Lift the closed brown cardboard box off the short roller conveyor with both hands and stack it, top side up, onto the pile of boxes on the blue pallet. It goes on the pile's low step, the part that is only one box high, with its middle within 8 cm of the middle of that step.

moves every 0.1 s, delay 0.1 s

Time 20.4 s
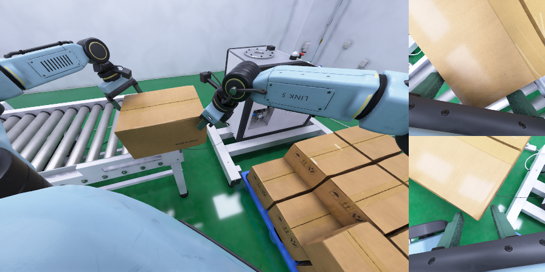C546 R500580345461585535553490584048e578525278 L426584375524597504445517418096e382533304 E529546

R528491495 L551490491
R532491494 L555490490
R536492493503500505500e535500481 L559490490e514499518
R540493493502500505500 L564489489500502495500e518498522
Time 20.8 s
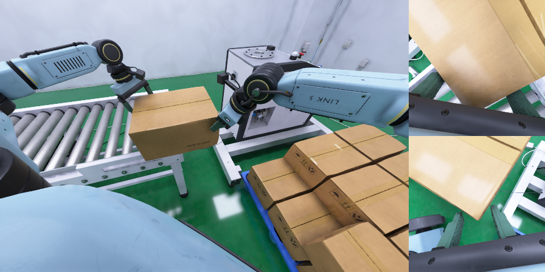C546 R514580343461585535553490584048e590525273 L440585373523597504445516418096e385534309 E529546

R541493494 L565489490500502495500e522498524
R541494495502500504500 L565491491e525499525
R541495496502500503500 L565492491500503494500e528499525
R541497495501500503500 L565493490499503494500e529500524
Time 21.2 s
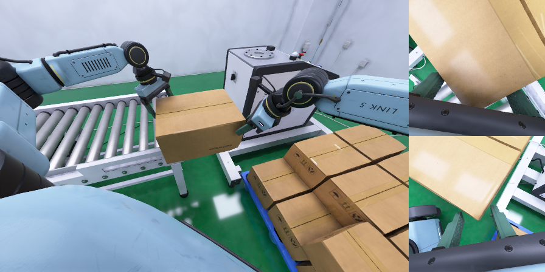C546 R535581339460585535554491584048e605527263 L462586370522597503445515418096e394534318 E529546

R540498493501500502500 L564494488e531499523
R539499491501500502500 L563495485499503493500
R538502488500500501500 L563497482498503493500
R536506485500500501500 L561501479498503493500
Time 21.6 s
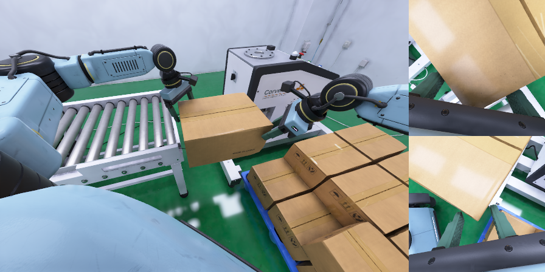C546 R557584335463587533554492583047e615529253 L484587367523597502444515419096e406534328 E529546

R534512485500500500500 L559507479498502493500
R532516485500500500500 L557511478498502493500
R530520486500500500500 L555516478497502493500e533510511
R528522486500500500500 L553518478497502492500e532510509
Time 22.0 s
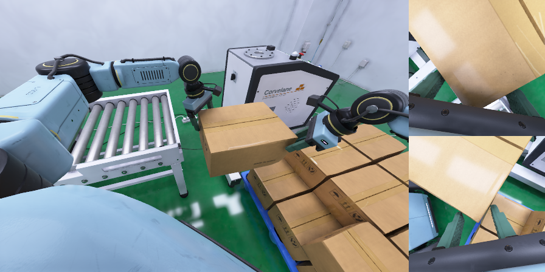C546 R577592328468590529556493583047e623532243 L504595361524597499443514419096e420538334 E529546

R527523487500499500500 L551519478497502492500
R526524487500499500500 L550520478
R525524487500499500500e505509488 L550520478498501493500
R525525487501499500500 L549520478497501492500
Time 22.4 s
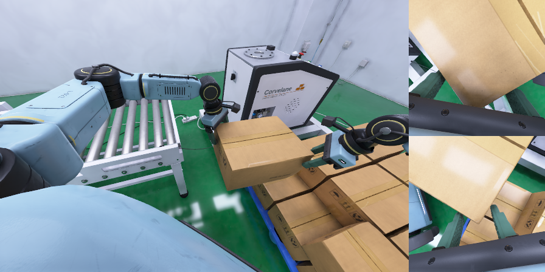C546 R594605320473593525556494583047e626538235 L520608353526596496442513420096e434544337 E529546

R525524488501499500500 L550520478
R525524487501499501500 L550520477498501492500
R524522488501499501504 L548517478498500492504
R522521489501499501500 L546516478
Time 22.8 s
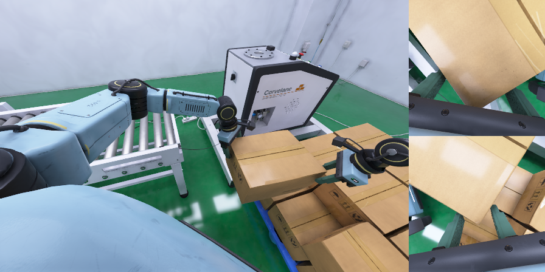C546 R609619312477595522556494583047e628543230 L536623346528596494441512420096e448553337 E529546

R520521491 L543517480e532514493
R517522491502499502500 L541518480499500493500e530515491
R514523493 L538517482e528515489
R512522496 L535517484
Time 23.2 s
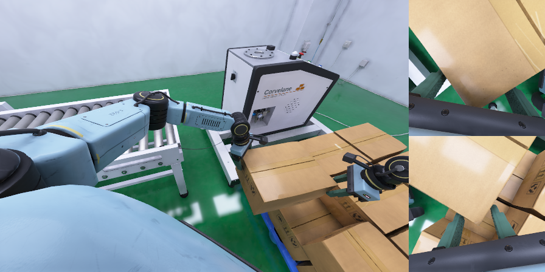C546 R622631306479596520556495583047e628548226 L549635340529595493441513420095e462560333 E529546

R508521498 L532516487
R505520500 L528514488
R501517503 L524512490
R498516504 L521511492498500494504
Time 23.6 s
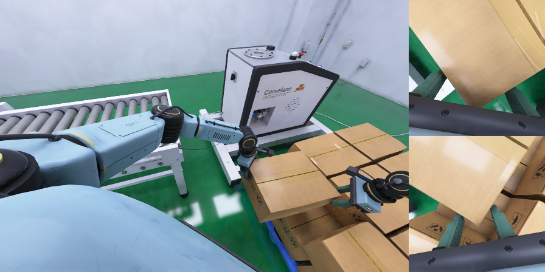C546 R631644301480596520556494583047e627555227 L557648336530595493441513420095e472568328 E529546

R495514506 L518509494
R492513507 L515508495
R490511508503499503504 L513506495499500495504
R490511508 L513506494
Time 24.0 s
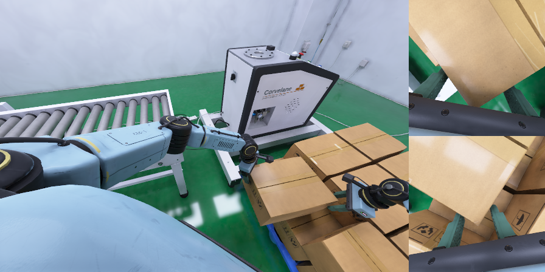C546 R633654301479596520556495583046e624561229 L560657336530595493441513420092e477573322 E529546

R491509508 L513504494
R490508508 L513504494
R489509508502500503500 L513505495
R488513508 L512510495
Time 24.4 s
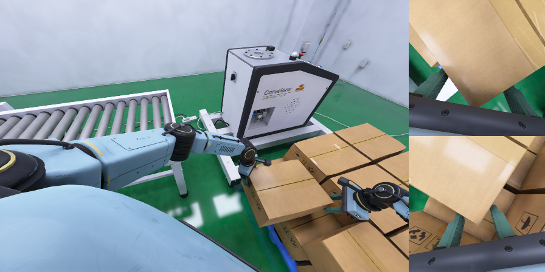C546 R634659301479596521556494583046e621566233 L561662336531595492441513420092e480577319 E529546

R487512507 L511511494501499496504
hold
R500502500499500500504 L501501501500500500504
L501501500
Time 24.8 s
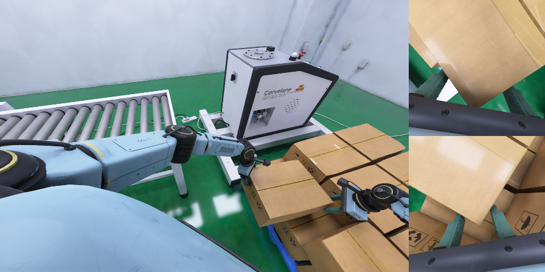C546 R635661302480596522556493582045e620567234 L561663336532594492441513420089e481578319 E529546

R499502501500500500504 L502501500500500500504
R498501502500500501504 L503500499500500499504
hold
R497501503501500500510
